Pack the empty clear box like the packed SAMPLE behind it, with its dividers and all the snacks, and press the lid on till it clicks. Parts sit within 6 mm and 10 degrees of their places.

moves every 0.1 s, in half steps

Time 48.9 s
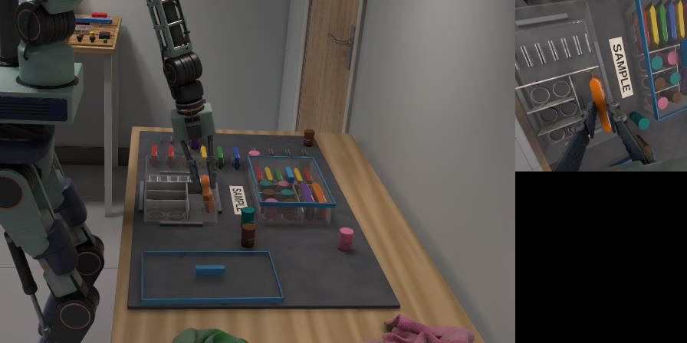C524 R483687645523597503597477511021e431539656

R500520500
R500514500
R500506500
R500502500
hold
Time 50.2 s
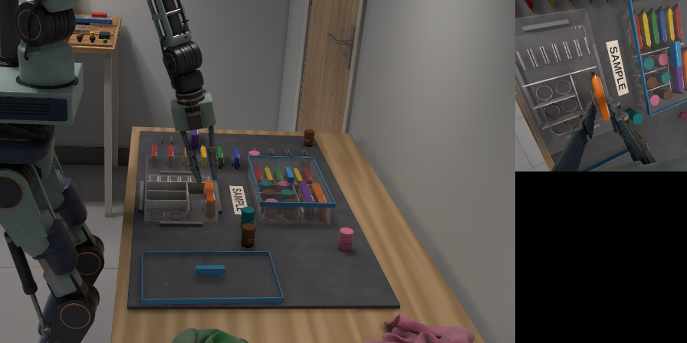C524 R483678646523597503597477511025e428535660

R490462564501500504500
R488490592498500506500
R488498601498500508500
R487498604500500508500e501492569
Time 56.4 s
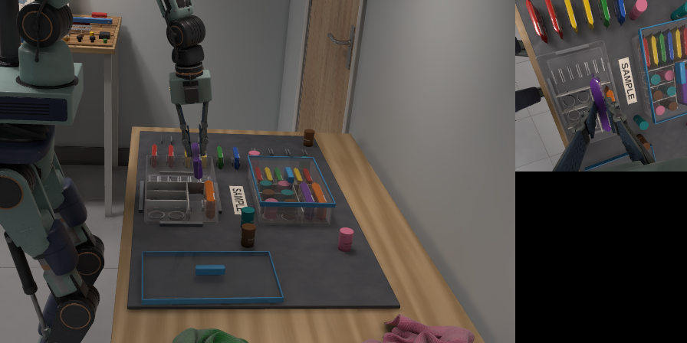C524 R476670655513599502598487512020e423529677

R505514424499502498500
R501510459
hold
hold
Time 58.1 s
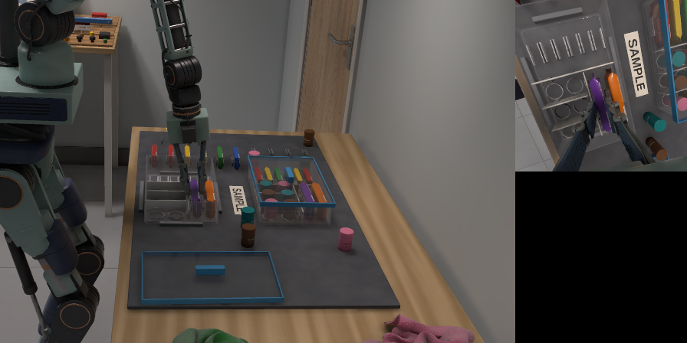C524 R477690645514599502598486512020e436540662

R500502500500500500505
hold
hold
hold
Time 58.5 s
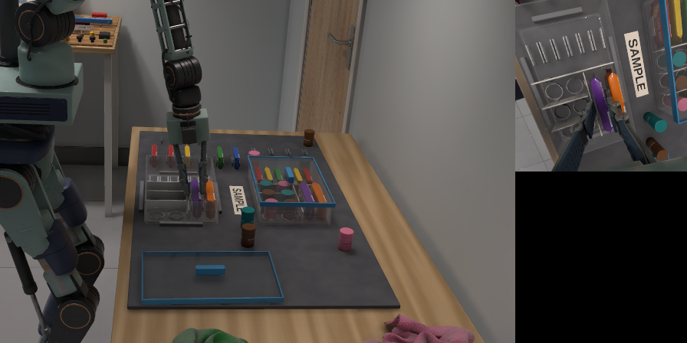C524 R477690645514599502598486512025e436541662

R500492500
R500480500
R500458500
R500432500
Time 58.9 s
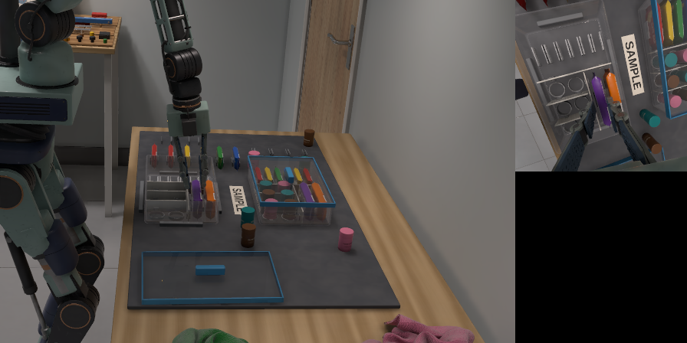C524 R477685645514599502598486512025e433538664

R493432523499502502500
R483462566499502504500
R477488593498502506500
R474498603500502506500
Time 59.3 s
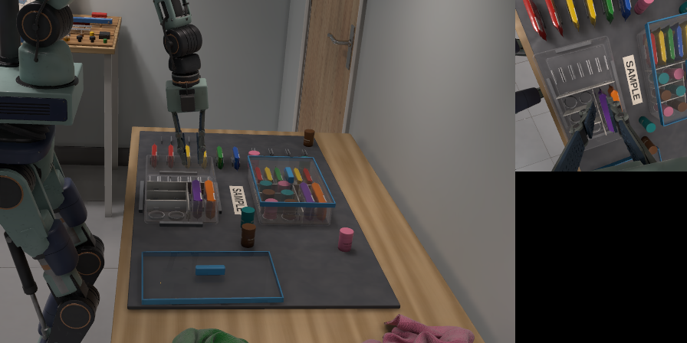C524 R473675660511599501599489511025e426530677

R469500599500502506500
R463500600500500506500
R457500600500500506500
R452500594500502506500
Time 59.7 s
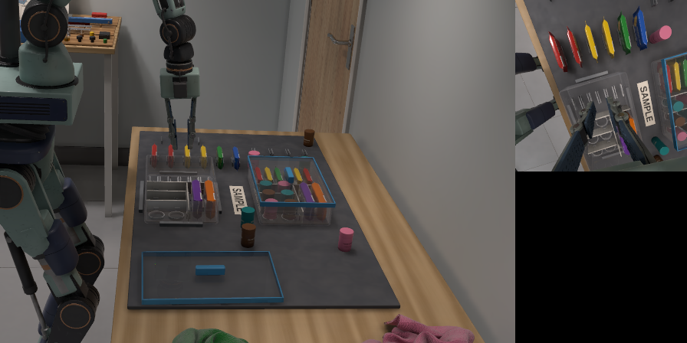C524 R464675682507600501599493510025e421528691

R447502591500502506500
R441500589500502506500
R440504587500500506500
R440512587501500504500
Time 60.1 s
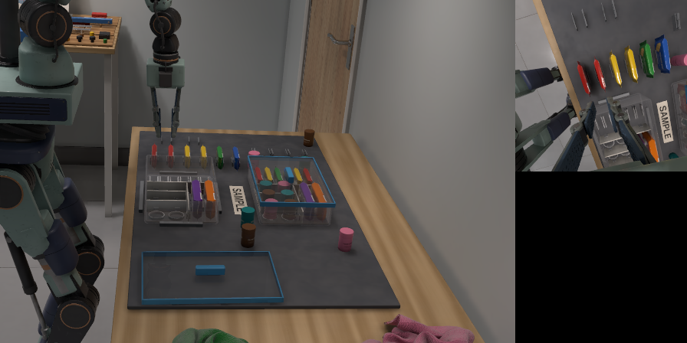C524 R453676699503600500600497509025e414526701

R445526576501502504500
R457544556501502504500
R475542535
R492520514
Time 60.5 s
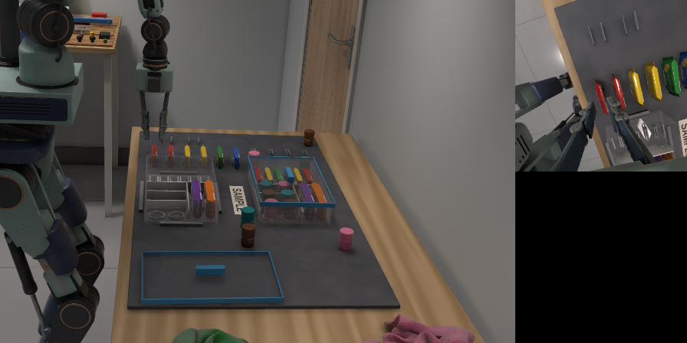C524 R443684712500600499600500508025e417530710

R498502501
hold
hold
R504524501
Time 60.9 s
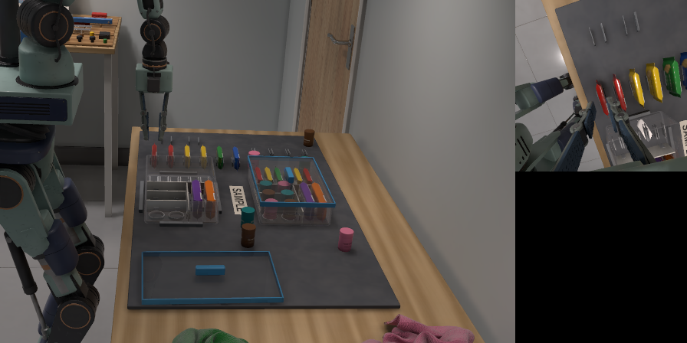C524 R443684712500600500600500508025e418530710

R504546501500502500500
R504546501
R502536501500502500500
R500520500
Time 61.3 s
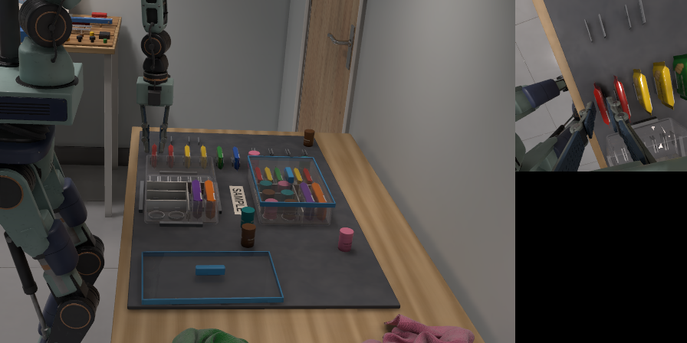C524 R444694712500600500600500506025e429537710

hold
hold
R500498500500500500485
hold
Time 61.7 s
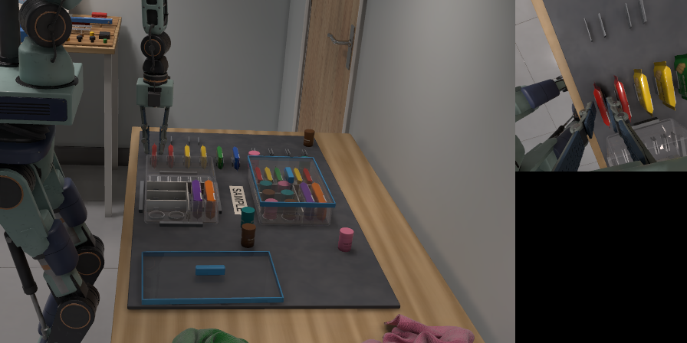C524 R444694712500600500600500507022e430537710

R500500500
hold
hold
hold
R498486499
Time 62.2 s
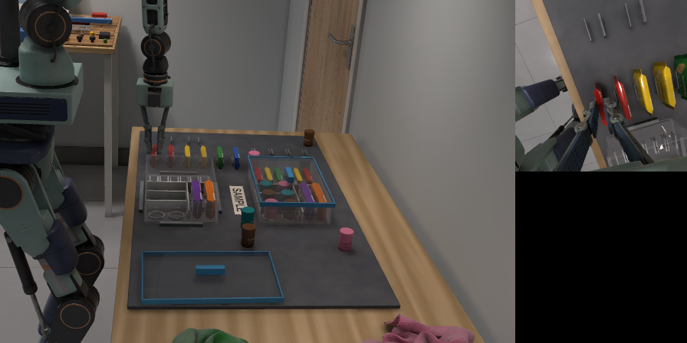C524 R444694712500600500600500507013e430537710

R500468500
R500438500
R503414497500500500500
R514418473499500504500
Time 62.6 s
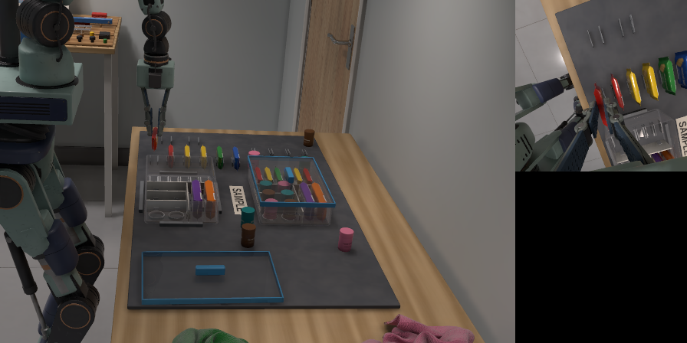C524 R444679711500600501600500507013e414528710

R529444444498498508500
R541472422499496510500
R537492407497496512500
R519500399497496512500
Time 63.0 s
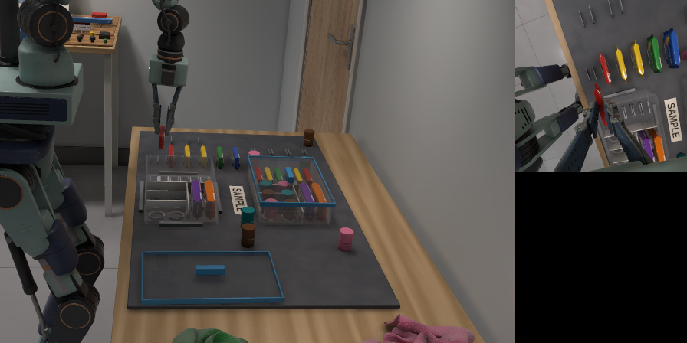C524 R452673693492600500599508509013e414526703

R502502399497496512500
R491510408497496510500
R488518428498496508500
R491516458498498506500
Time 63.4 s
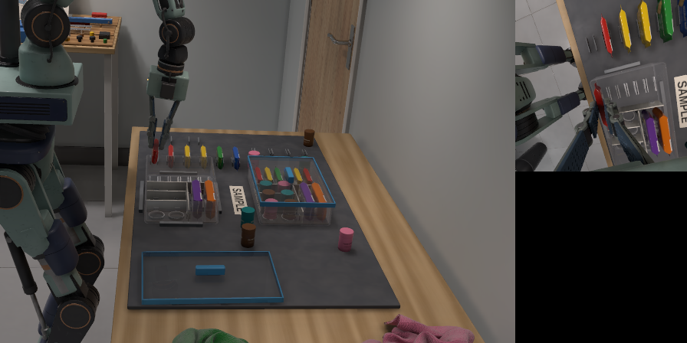C524 R450675676485599499598515512013e422529696

hold
hold
R499498502498500499500
hold
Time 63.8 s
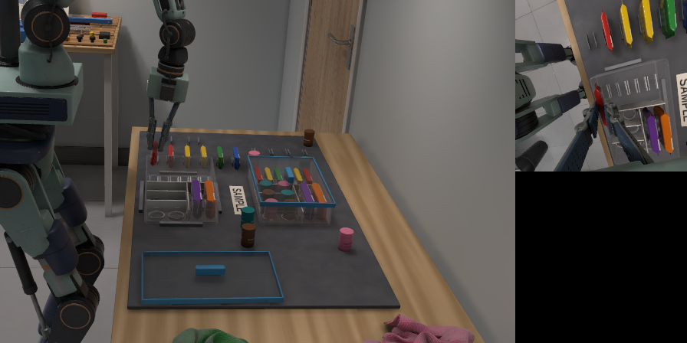C524 R450676675485599498598516512013e423530696

R500500500
R502502501
R503506503
R505512506501500502500
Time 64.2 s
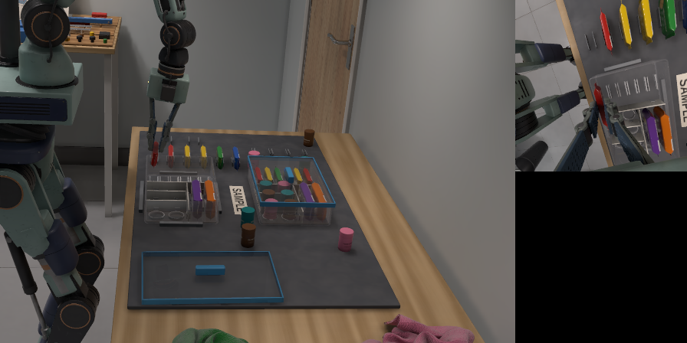C524 R450677675484599498598516512013e424530696

R503524505
R501538502500500500500
R501550502
R499554502
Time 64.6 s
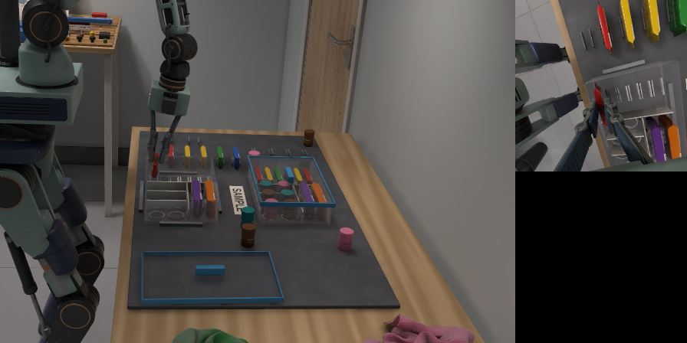C524 R450686676483599498598517512013e432535697

R499542502
R499528502
R499520502
R500516500
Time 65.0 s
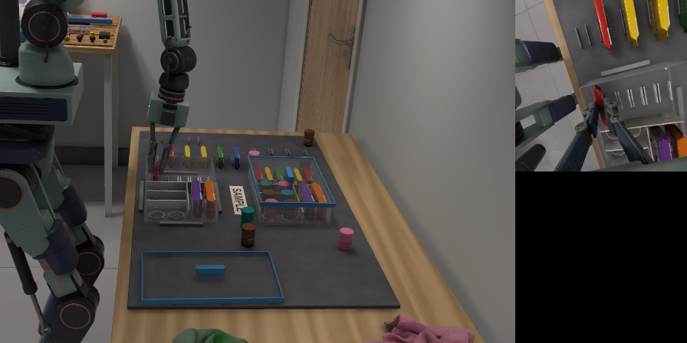C524 R450693676484599498598516512013e439540695

hold
hold
R500502500500500500510
R500502500500500500504
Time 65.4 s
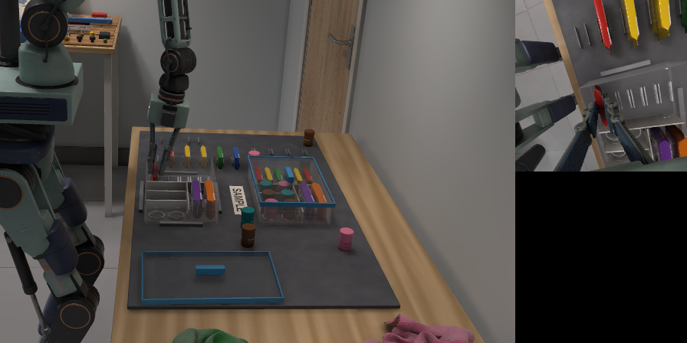C524 R450693676484599499598516512015e440541695

R500500500
R498486499
R500470500
R500442500e449460504
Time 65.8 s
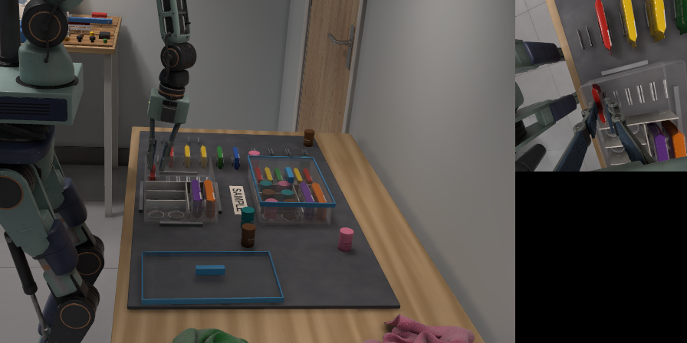C524 R450689676484599499598516512018e437539695

R500426506500500500508
R503446538499500496500
R510478574500502492500
R513496593501502490500
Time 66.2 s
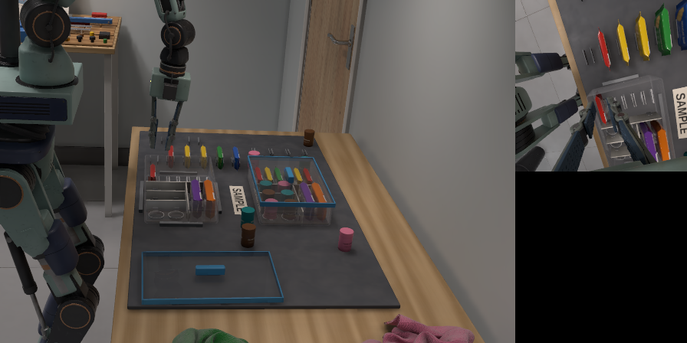C524 R451679685488599499599512511026e424530699

R513500593501502488500
R512504595502502486500
R511508593501502488500
R508522579503502490500
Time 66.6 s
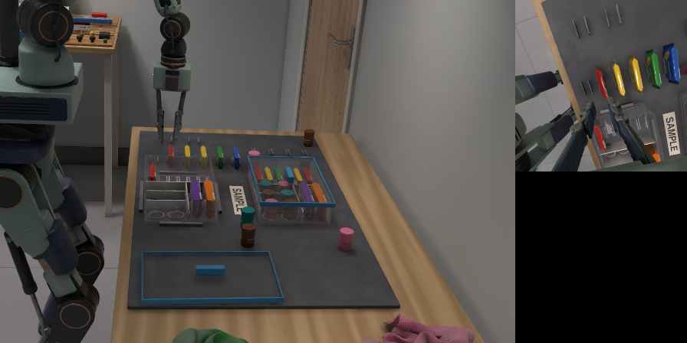C524 R454680708498600499600502510026e419530709

R508532559502500492500
R506522529
hold
R500498500
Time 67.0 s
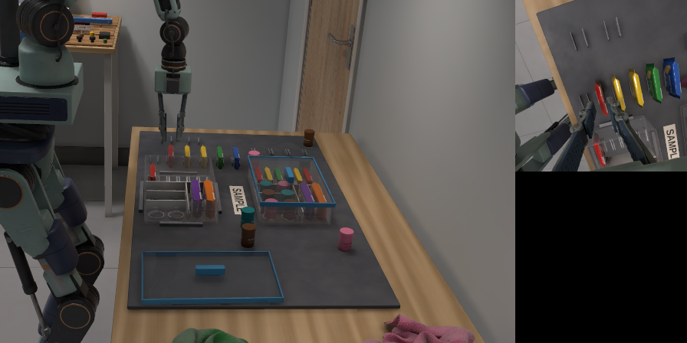C524 R455684713500600499600500510026e421533714

hold
R500504500
R500522500
R500542500
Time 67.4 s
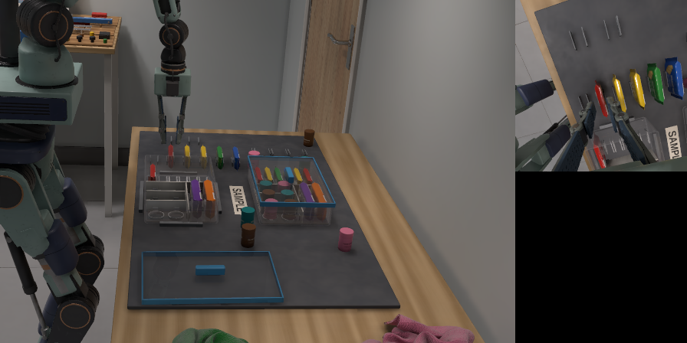C524 R455687713500600500600500510026e423534714

R500546500
R500538500
R500520500
hold
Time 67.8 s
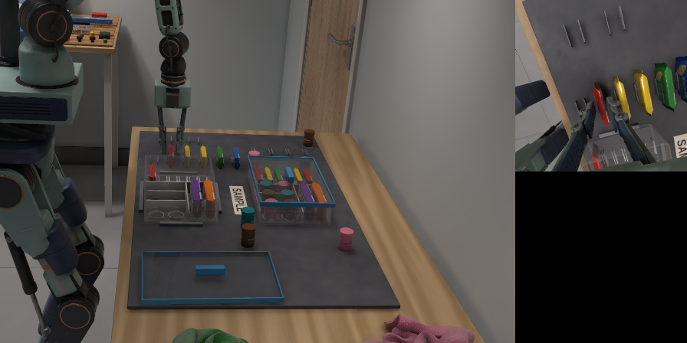C524 R455694713500600500600500509026e431539714

hold
R500500500500500500485
R500500500
hold
hold
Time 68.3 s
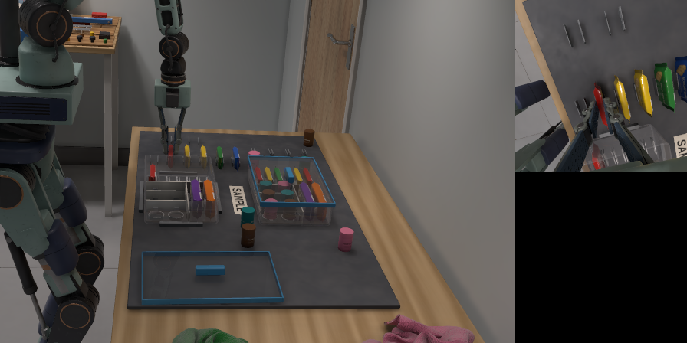C524 R455694713500600500600500509014e431539714

hold
R500500500500500500497
R500500500500500500497
R500500500500500500497
R500500500500500500497
R500500500500500500497
R500500500500500500497
R500500500500500500497
R500500500500500500497
R500500500500500500497
R500496500500500500497
R500486500500500500497
R500470500
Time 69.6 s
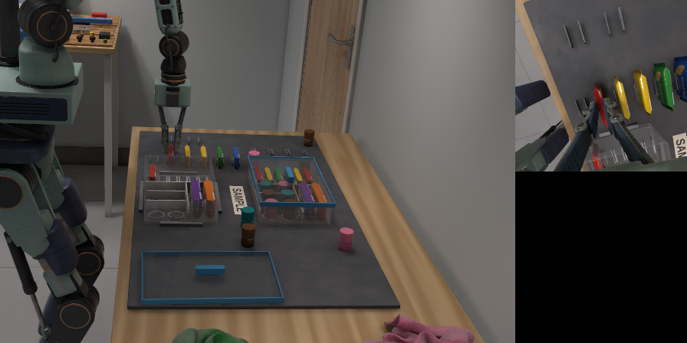C524 R455693713500600500600500510013e430538714

R500438500500500500497
R504414495500500500497
R519420470501500496497
R540446441500500492500
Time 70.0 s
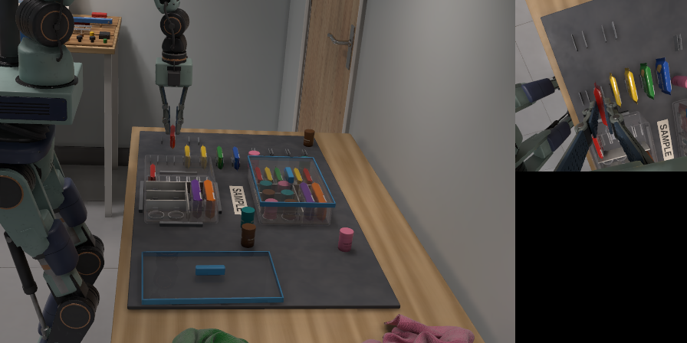C524 R457677711502600500600498510013e416529710

R556472422500498492500
R562488414501498490500
R561498409499498487500
R560504409499498487500
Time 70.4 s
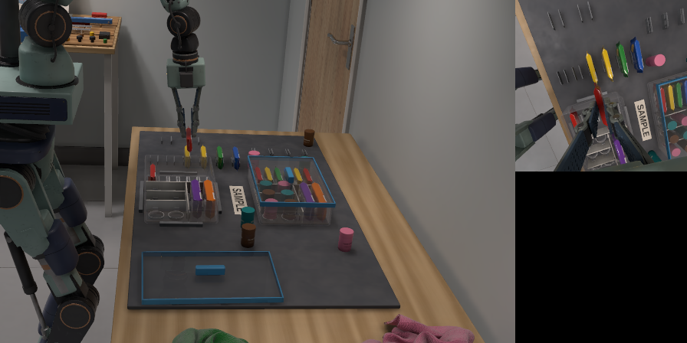C524 R470673692509600501599491511013e419528699

R554512420501498490500
R547516432500500492500
R526512460500500494500
hold
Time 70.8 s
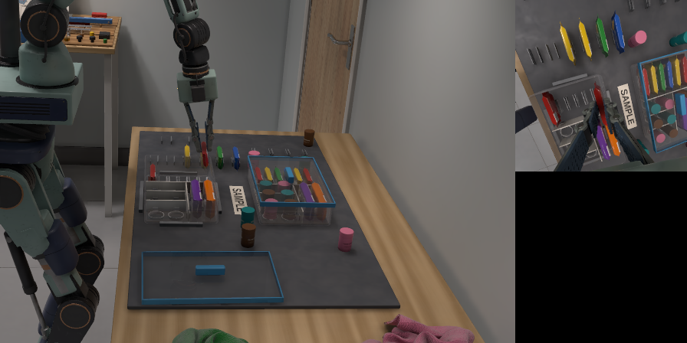C524 R479676678515599502598485512013e427531690

hold
hold
hold
hold
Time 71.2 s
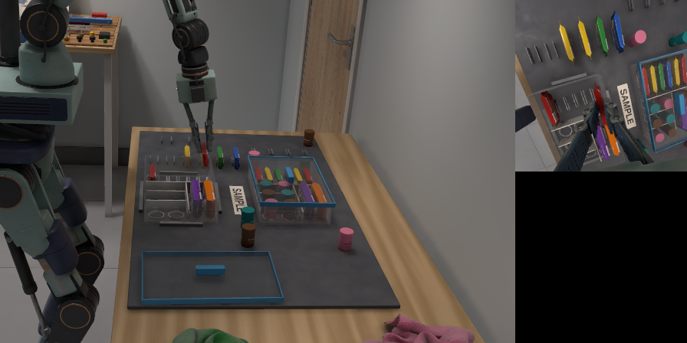C524 R479676678516599502598484512013e426531690

R497504503501498498500
R492510506501498496500
R494522505
R498536501
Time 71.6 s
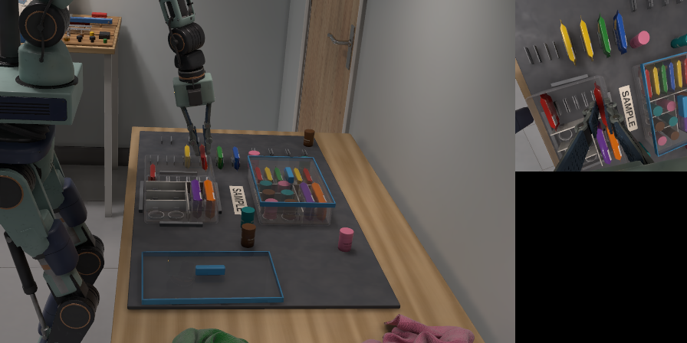C524 R478680679517598503598482512013e428531687

R501550502
R501556504
R499544504
R499528502
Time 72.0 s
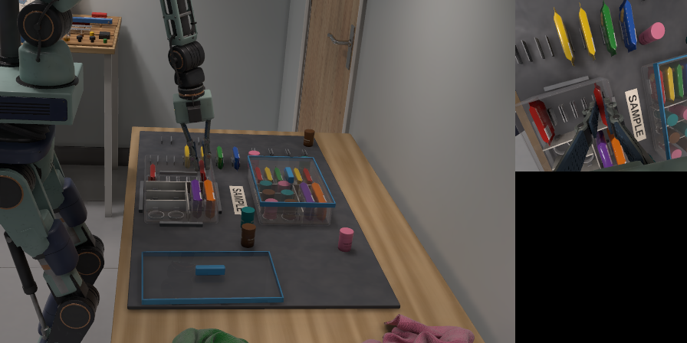C524 R478690680517598503598483512013e437538682

R500518500
R502514501
R500508500500498500500
hold
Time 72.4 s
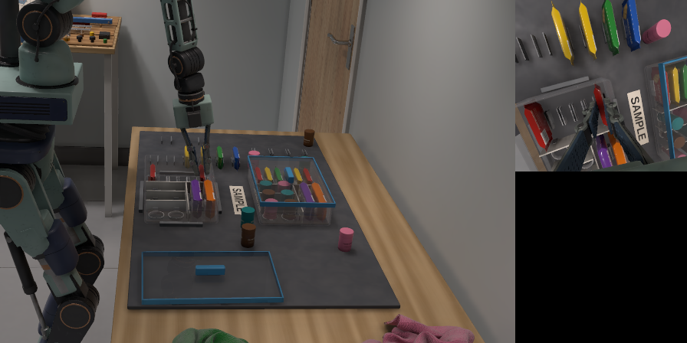C524 R478693680517598503598482513013e440540679

hold
R500500500500500500510
R500500500500500500504
R500498500
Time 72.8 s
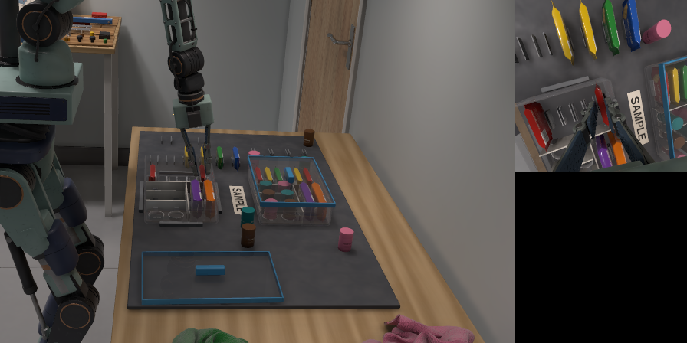C524 R478693680518598503598482513018e440540679

R501486498
R500470500
R500444500
R500428506500500500508
